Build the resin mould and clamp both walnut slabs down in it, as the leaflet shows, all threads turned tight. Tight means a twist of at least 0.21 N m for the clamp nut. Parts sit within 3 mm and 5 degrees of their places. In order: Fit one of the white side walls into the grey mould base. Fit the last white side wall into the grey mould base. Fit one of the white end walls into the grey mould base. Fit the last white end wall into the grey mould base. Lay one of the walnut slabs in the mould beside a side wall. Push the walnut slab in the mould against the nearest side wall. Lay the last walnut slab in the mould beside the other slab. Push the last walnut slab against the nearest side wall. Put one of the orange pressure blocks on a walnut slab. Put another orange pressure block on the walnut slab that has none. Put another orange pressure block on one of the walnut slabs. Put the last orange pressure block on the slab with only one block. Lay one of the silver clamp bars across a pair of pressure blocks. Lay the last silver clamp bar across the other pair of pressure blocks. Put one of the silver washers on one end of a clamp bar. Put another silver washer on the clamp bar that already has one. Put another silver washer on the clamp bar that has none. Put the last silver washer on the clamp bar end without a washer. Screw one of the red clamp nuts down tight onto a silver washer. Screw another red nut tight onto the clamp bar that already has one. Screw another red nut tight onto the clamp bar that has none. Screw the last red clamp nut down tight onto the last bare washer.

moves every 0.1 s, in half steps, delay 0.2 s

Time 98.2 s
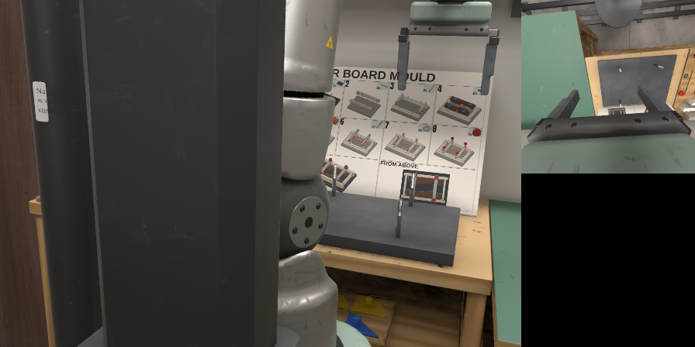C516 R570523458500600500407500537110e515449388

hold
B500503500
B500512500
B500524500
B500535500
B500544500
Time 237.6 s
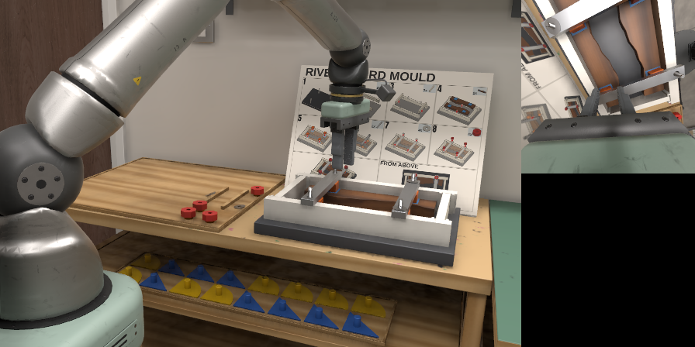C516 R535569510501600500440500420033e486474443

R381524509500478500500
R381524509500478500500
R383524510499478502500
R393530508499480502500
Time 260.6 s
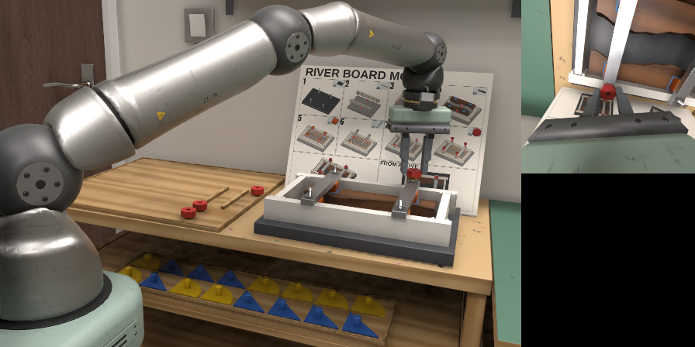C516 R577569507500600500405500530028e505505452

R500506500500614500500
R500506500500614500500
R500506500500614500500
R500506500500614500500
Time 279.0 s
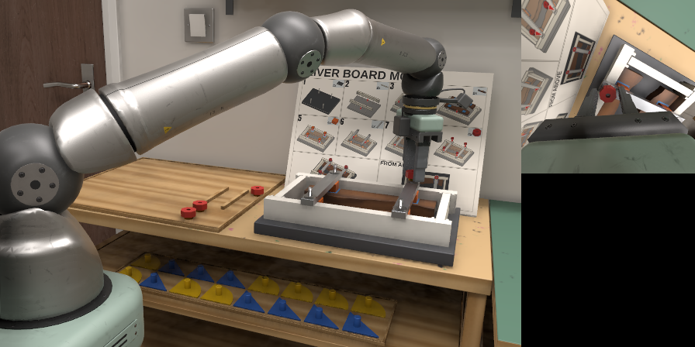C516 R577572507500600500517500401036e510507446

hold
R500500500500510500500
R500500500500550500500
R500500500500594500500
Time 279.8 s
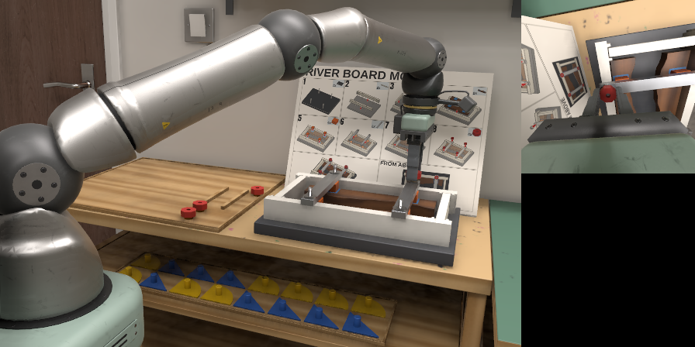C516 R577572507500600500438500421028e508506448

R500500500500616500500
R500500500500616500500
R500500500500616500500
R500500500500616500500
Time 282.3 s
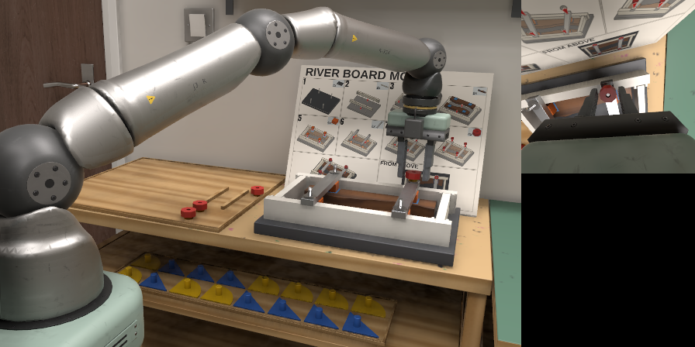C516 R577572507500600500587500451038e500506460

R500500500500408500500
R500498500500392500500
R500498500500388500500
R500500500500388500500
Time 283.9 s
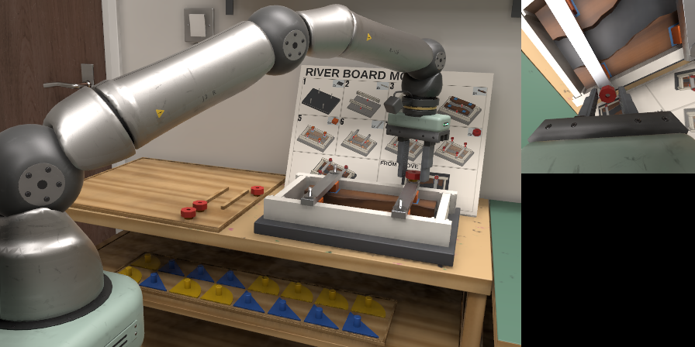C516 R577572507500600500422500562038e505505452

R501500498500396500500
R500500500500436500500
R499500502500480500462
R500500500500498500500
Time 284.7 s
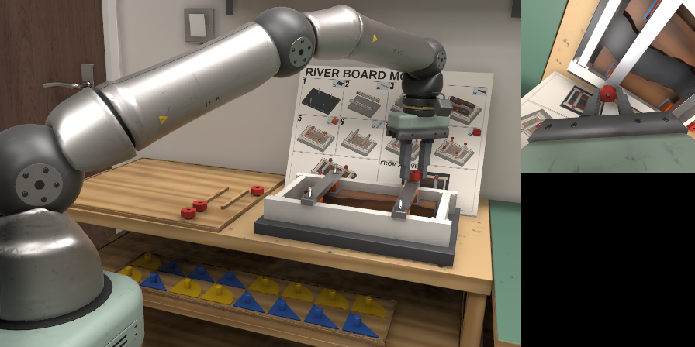C516 R577572507500600500404500473028e507506450

R500500500500592500500
R500500500500610500500
R498500499500614500500
R498500499500614500500
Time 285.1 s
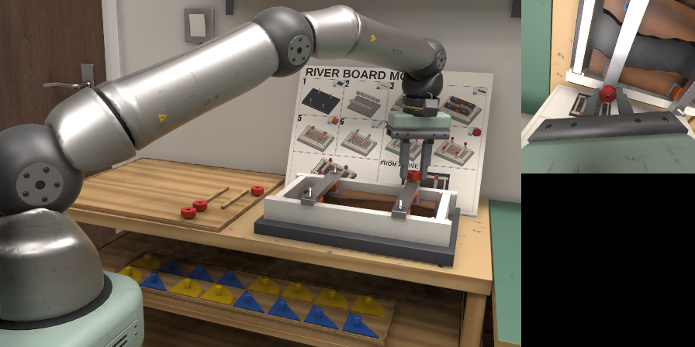C516 R577572507500600500402500520028e506505452

R498500499500612500500
R498500499500612500500
R498500499500614500500
R498500499500614500500e497498505
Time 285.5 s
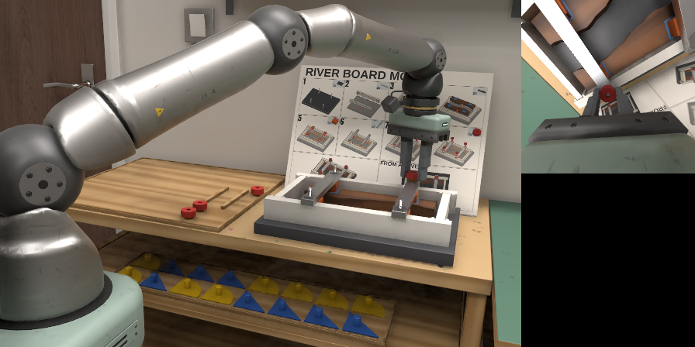C516 R577572507500600500453500588028e504505454

R498500499500614500500
R498500499500614500500
R498500499500614500500
R497500501500612500500
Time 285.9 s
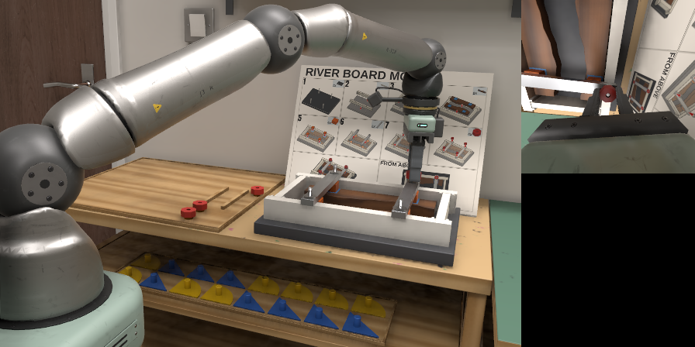C516 R577572507500600500538500592028e502505456

R499500502500612500500
R499500502500614500500
R499500502500610500500
R499500502500588500500
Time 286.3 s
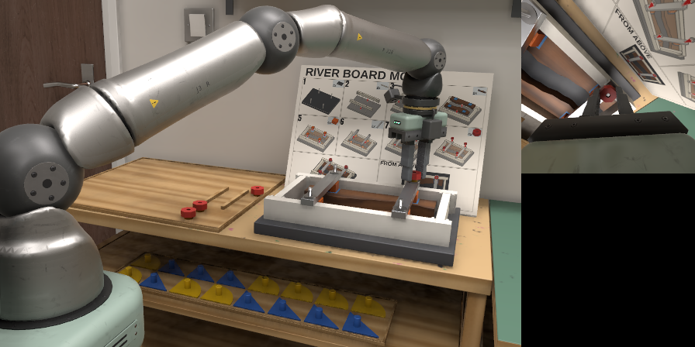C516 R577572507500600500595500530028e501505458

R499500502500562500500
R500500500500534500500
hold
hold
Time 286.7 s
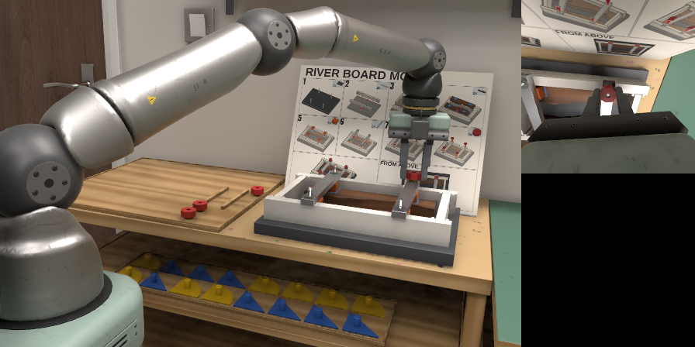C516 R577572507500600500596500473028e500506460

R500500500500504500513
hold
hold
hold
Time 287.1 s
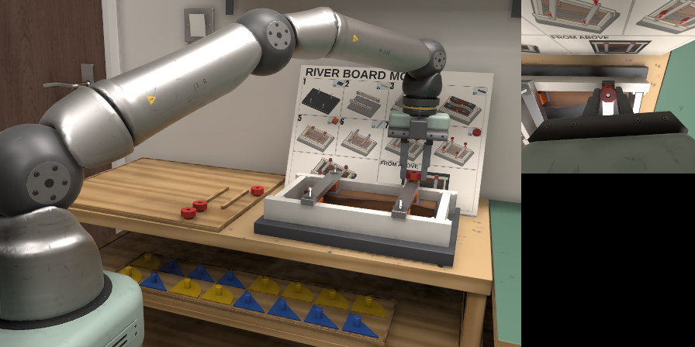C516 R577572507500600500596500471041e500506460

R500498500
R497482501500498500500
R489464504500492500500
R459458515500472500500
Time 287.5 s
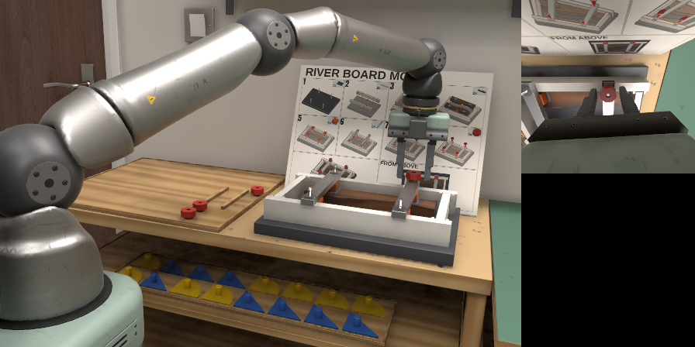C516 R577571507500600500596500471041e500505460

R426466525500452500500
R407480533500440500500
R401494535500434500500
R398504538500430500500
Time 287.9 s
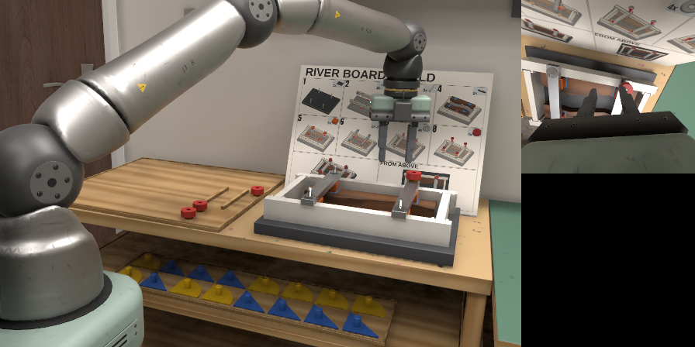C516 R562564512500600500600500503041e489492460

R396506537500430500500
R399512536499432502500
R399518536499432502500e464470495
R398524538500432500500e469474495
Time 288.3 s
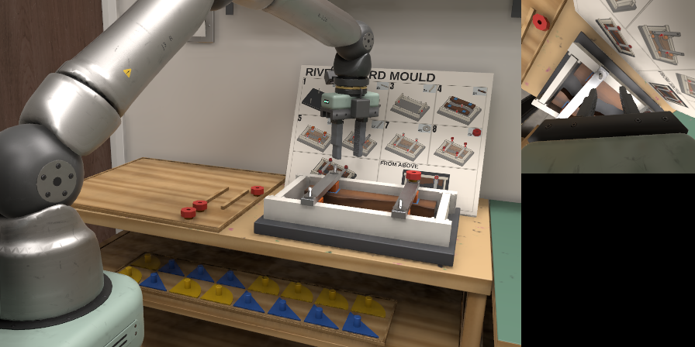C516 R539565520500600500584500555041e477480460

R398528538500432500500
R398532538500430500500
R399536536499432502500
R407540533499438502500
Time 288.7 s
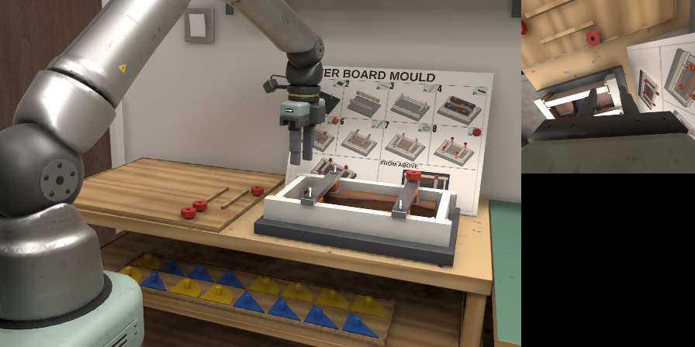C516 R516572529501600500544500590041e470476460

R420544529500446500500
R449542517502466501500
R479536505502488501500
R497522501500498500500
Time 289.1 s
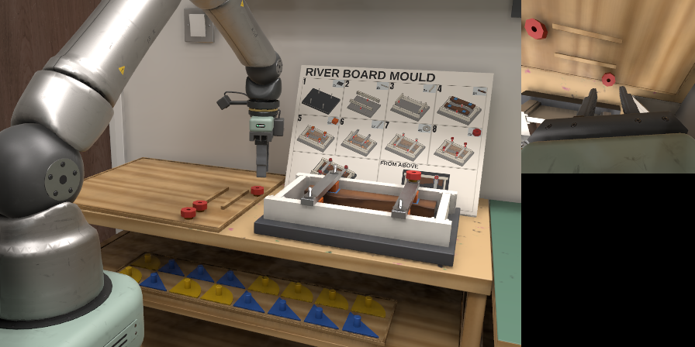C516 R500580534500600500507500600041e467476463

R499506502
hold
hold
R500506500
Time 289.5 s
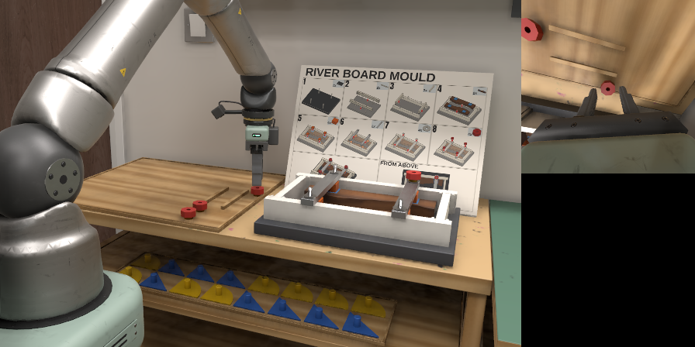C516 R499584535500600500504500600041e467478465

R500514500
R500520500
R500522500
R500516500
R500508500
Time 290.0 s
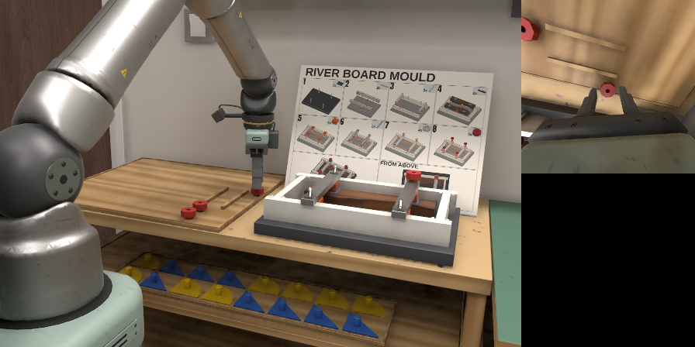C516 R499587535500600500505500600041e467480466

hold
hold
R500500500500500500460
hold
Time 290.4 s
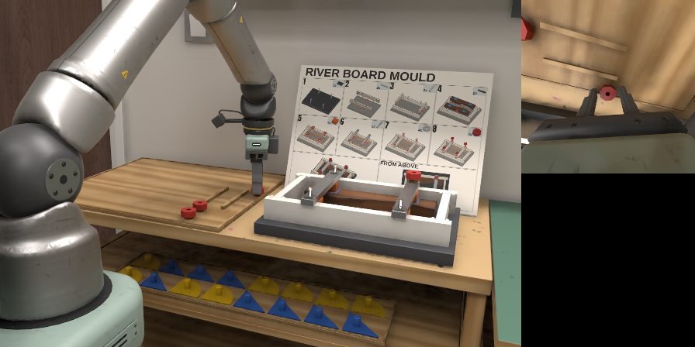C516 R499589535500600500505500600041e467480466

hold
hold
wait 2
R501480498500496500500
R505460494500490500500
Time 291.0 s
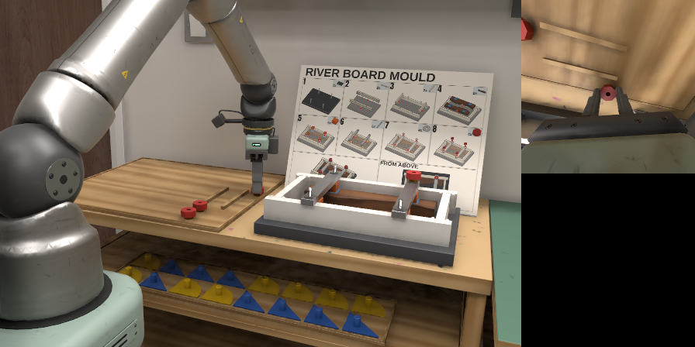C516 R499589535500600500505500600028e467480466

R519452480500474500500
R531452466499452502500
R538456456499440502500
R542462452500436500500
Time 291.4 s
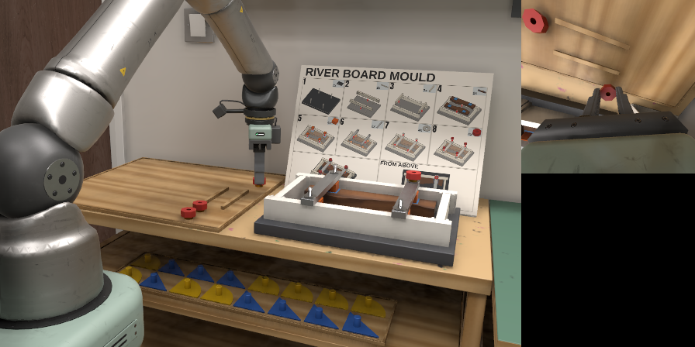C516 R502580532500600500489500599028e469475460

R542466452500434500500
R542468452498432499500
R542468452498432499500
R542468452500432500500e525486450
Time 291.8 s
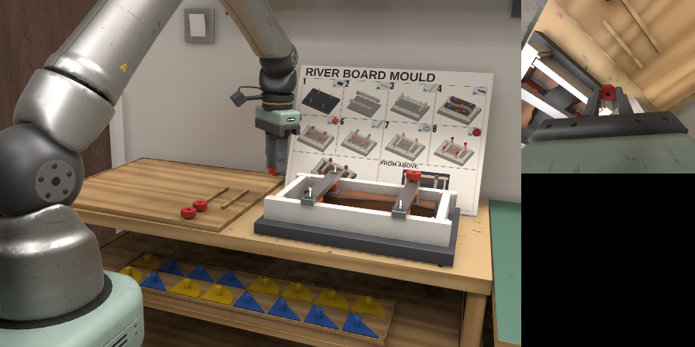C516 R511572521500600500442500582028e474470450

R542466452500432500500
R543468450500432500500
R542470452500432500500
R542474452500434500500
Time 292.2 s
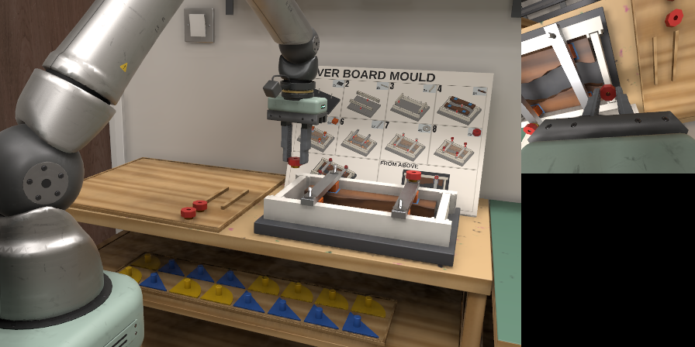C516 R520564510500600500409500541028e478467439

R542478452500434500500
R542482452498432499500
R542488452498432499500
R541492454500434500500
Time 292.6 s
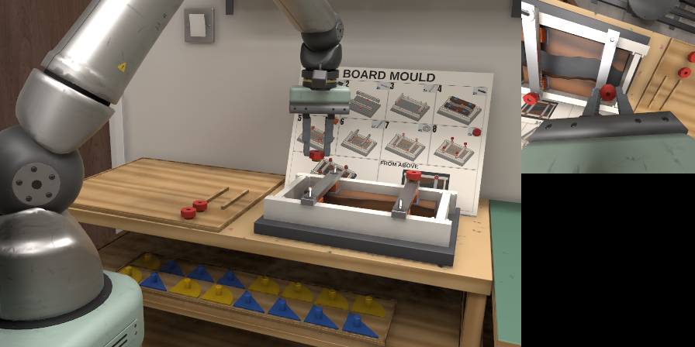C516 R530559499500600500401500490028e482466430

R542496452500434500500
R543498450500432500500
R542500452500432500500e527510460
R542502452500432500500
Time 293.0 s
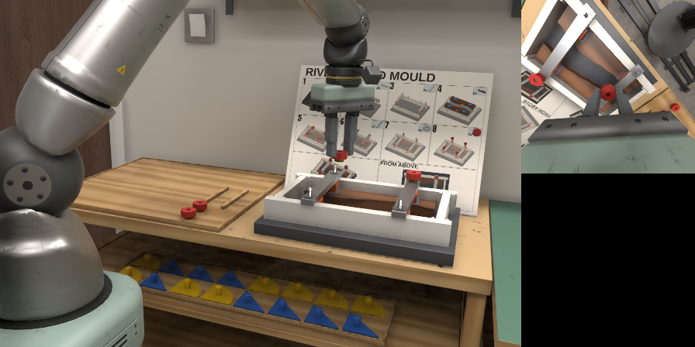C516 R539557489500600500419500442028e486466422

R542500452500432500500
R542500452500432500500
R542500452500434500500
R541502454500434500500
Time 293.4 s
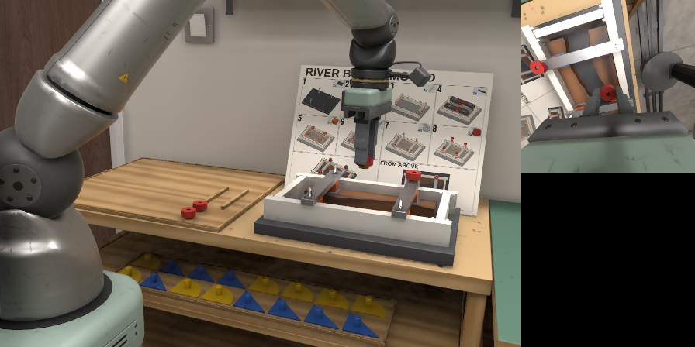C516 R549557478500600500460500408028e492469414

R539506455500438500500
R534512459500446500500
R521520477500466500500
R509526491500486500500
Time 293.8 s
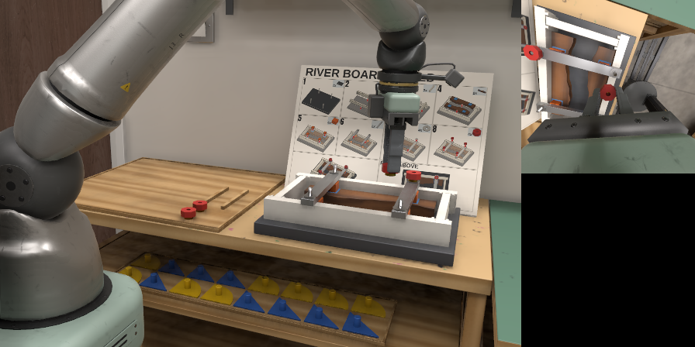C516 R558558467500600500507500400028e497473406

R501520498
R501510498499498497500
hold
R499500502500500500500
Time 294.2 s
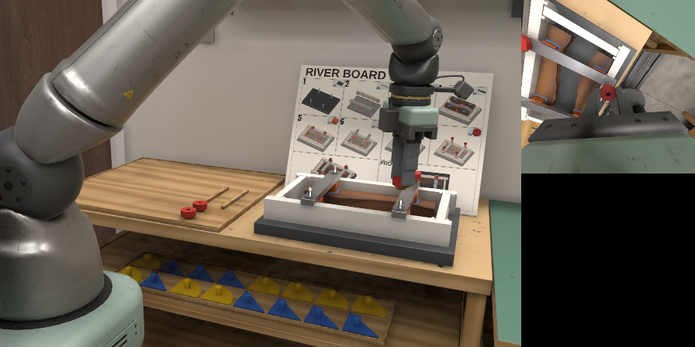C516 R560563465500600500519500402028e498474406

hold
R500500500
hold
R500504500
R500508500
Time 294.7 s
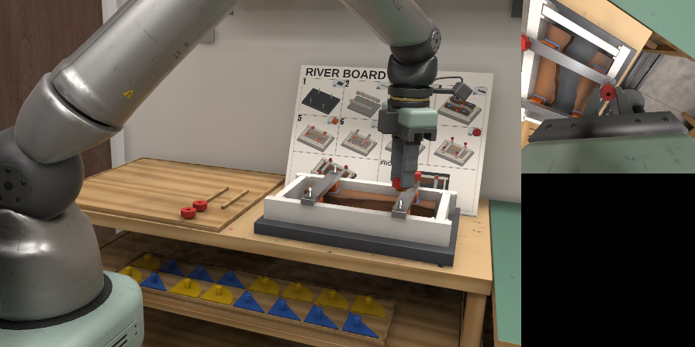C516 R560563465500600500519500402028e498474406

R500510500
R500510500
R500512500
R500512500
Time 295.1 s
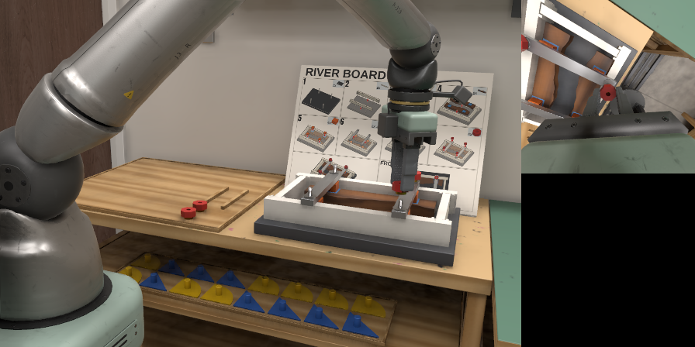C516 R560565465500600500519500402028e499475406

R500512500
R500512500
R500510500
R497510501
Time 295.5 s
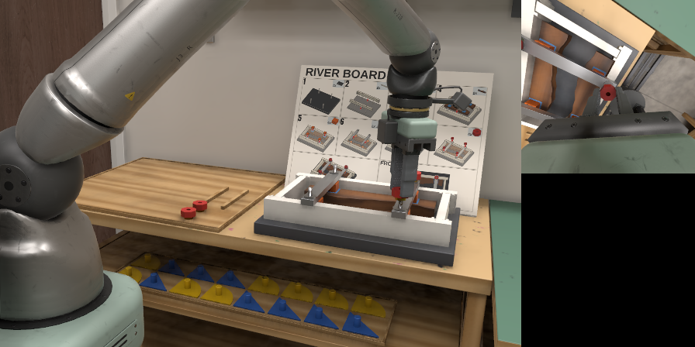C516 R560568465500600500519500402028e500476406

R497510501
R498512499
hold
hold
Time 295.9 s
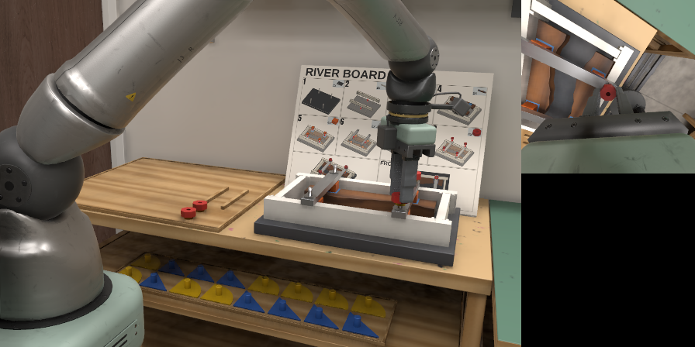C516 R560570465501600500519500402028e500476406

R497506501501548503500
R497506501499598502500
R497506501500612500500e487488525
R497506501500612500500
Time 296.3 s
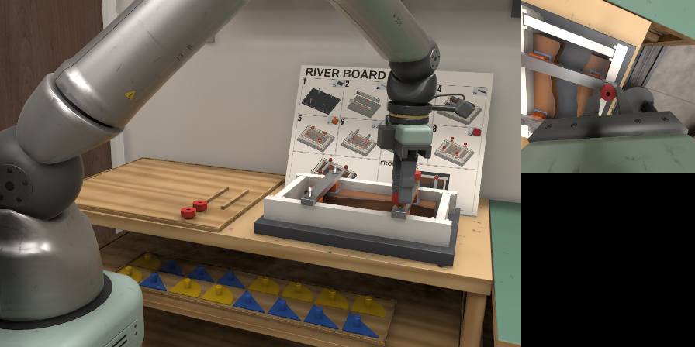C516 R560570465500600500482500402028e499475409

R497506501499614502500
R497506501502614501500
R497506501500614500500
R497506501499614502500
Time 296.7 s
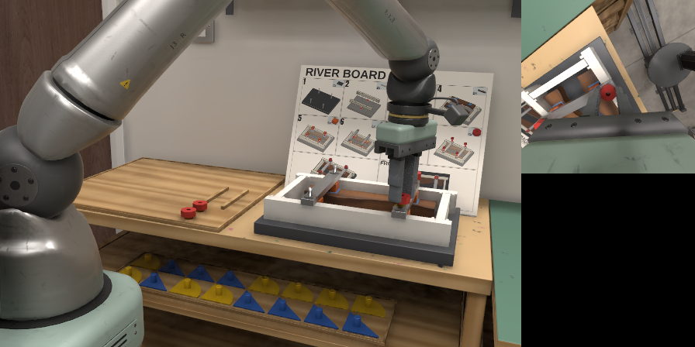C516 R560570465501600500414501450028e495472415

R497506501502614501500
R497506501500614500500
R497506501499614502500
R497506501502614501500e491500522
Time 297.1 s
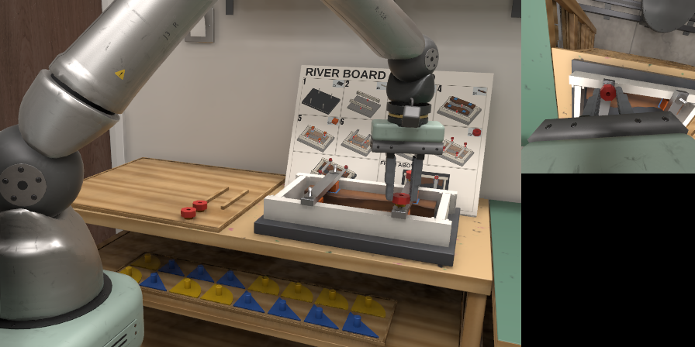C516 R560570465501600500406501534028e491470422

R497506501500614500500
R497506501499614502500
R497506501502614501500
R497506501502614501500
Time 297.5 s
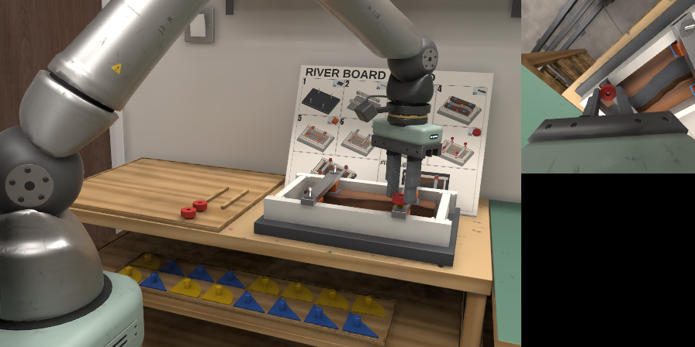C516 R560570465500600500466500594028e489470427

R497506501501614503500
R497506501501614503500
R497506501502614501500
R497506501500614500500e493504523
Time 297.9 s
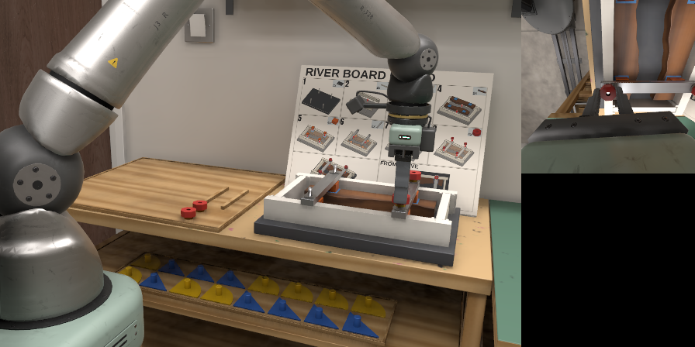C516 R560570465500600500550500587028e486470434

R497506501500614500500
R498506499502614501500
R498506499502614501500
R498506499500614500500
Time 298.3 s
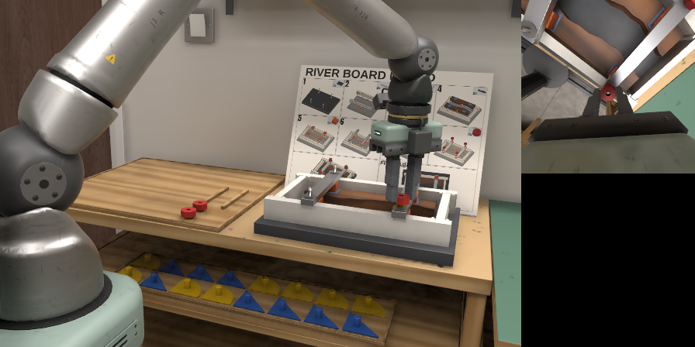C516 R560570465500600500598500518028e483471439

R498506499499614502500
R498506499499606502500
R497506501500566500500
R497506501500524500510
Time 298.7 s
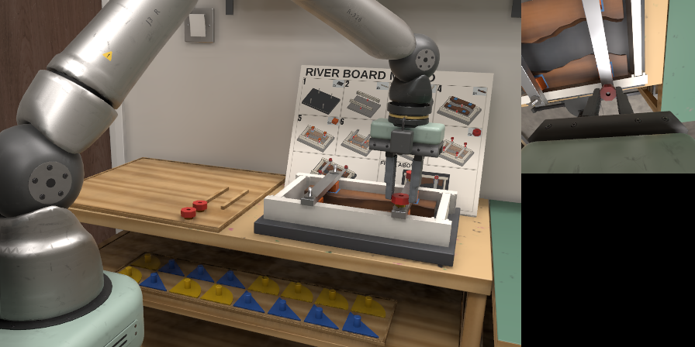C516 R560570465500600500578500438028e480472446

hold
hold
hold
R501500498500492500500
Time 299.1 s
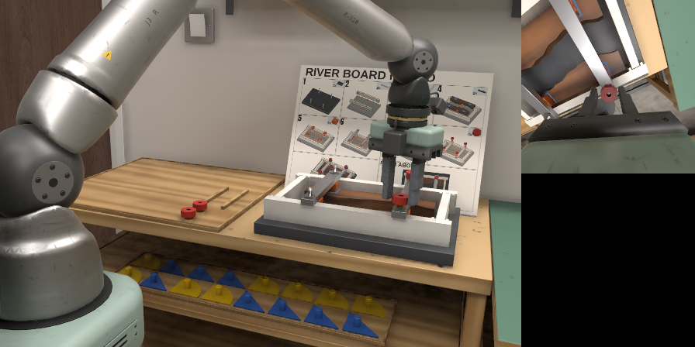C516 R560571465500600500571500430038e480473447

R501500498500452500500
R500500500500412500500
R499500502500394500500
R500500500500392500500
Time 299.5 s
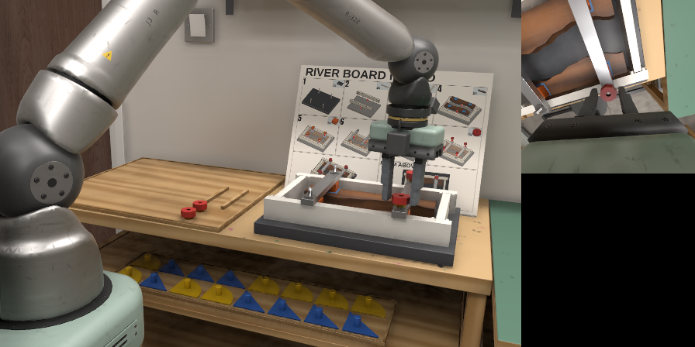C516 R560571465500600500591500459038e481472444

R501500498500392500500e515492465
R500500500500390500500
R500500500500392500500
R499502502500392500500
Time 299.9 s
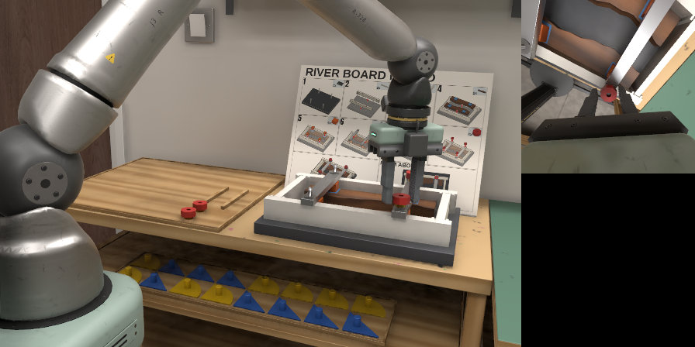C516 R560571465500600500591500542038e484470437

R500502500500392500500
R500500500500392500500
R500500500499392502500
R500500500499390502500
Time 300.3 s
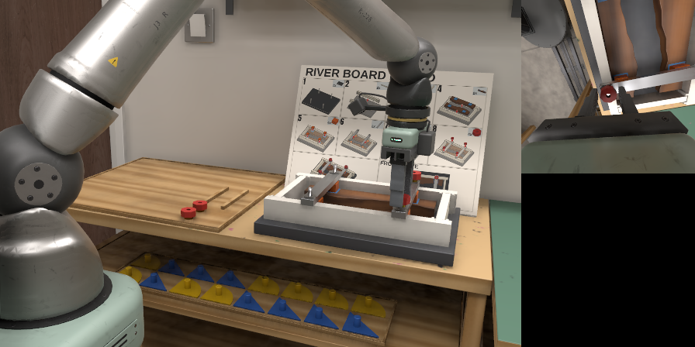C516 R560571465501600500529500596038e487470432

R500502500502390501500
R500500500502392501500
R500500500500392500500e515504470
R500502500500392500500
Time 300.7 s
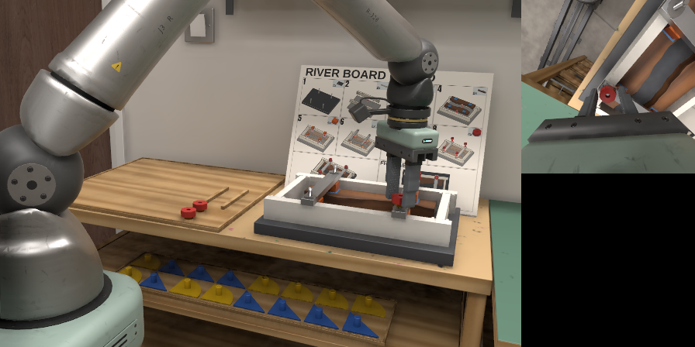C516 R560571465500600500448500585038e490470426

R501502498500392500500
R500502500500392500500
R500500500500390500500
R500500500500390500500
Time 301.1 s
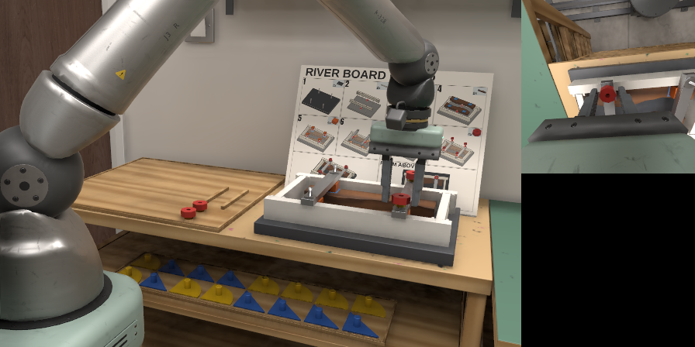C516 R560571465500600500402500518038e493471420

R500500500500392500500
R500502500500392500500e518510469
R500502500500392500500
R500500500502392501500
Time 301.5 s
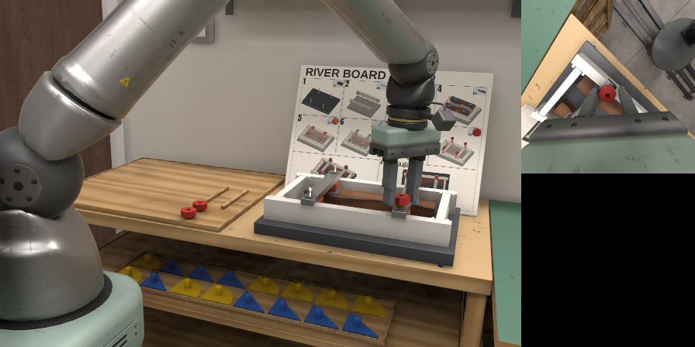C516 R560571465500600500422500438038e497473414

R499500502502392501500
R500500500501398498500
R500500500500438500500
R500500500500480500500
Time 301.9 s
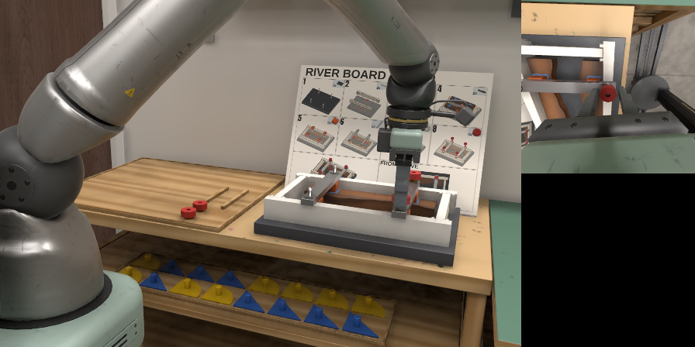C516 R560571465500600500492500400038e500476408

hold
hold
R500500500500502500462
hold
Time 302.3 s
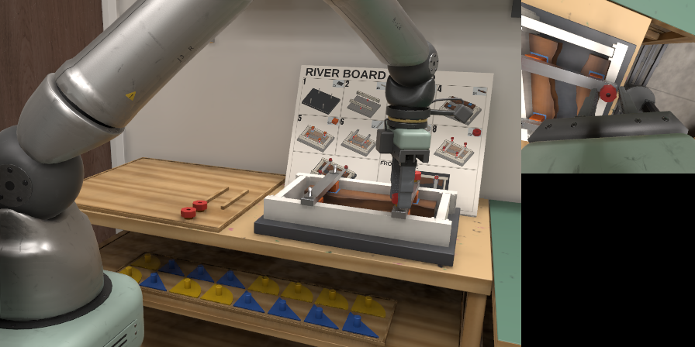C516 R560571465500600500501500400038e500476407

hold
hold
R500500500500508500500
R500502500500548500500
